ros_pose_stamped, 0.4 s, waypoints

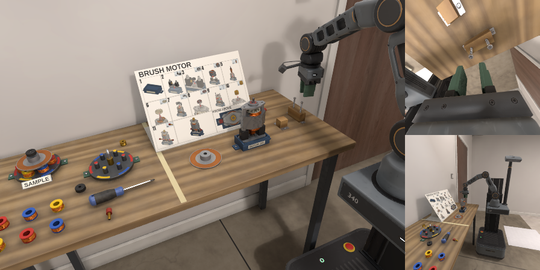R 34 -457 127, 0 2 -100, -33 -94 -1, 28. Base. Camera 777 345 634, -29 -78 -56, -92 39 -6
pose: {position: {x: 0.0343, y: -0.4569, z: 0.1275}, orientation: {x: -0.985, y: 0.170, z: 0.003, w: 0.007}}
gripper: {position: 0.0280}
base: {forward: 0.0000, left: 0.0000, turn_left: 0.000}

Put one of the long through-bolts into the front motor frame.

pose: {position: {x: 0.0351, y: -0.4564, z: 0.0911}, orientation: {x: -0.985, y: 0.174, z: 0.003, w: 0.008}}
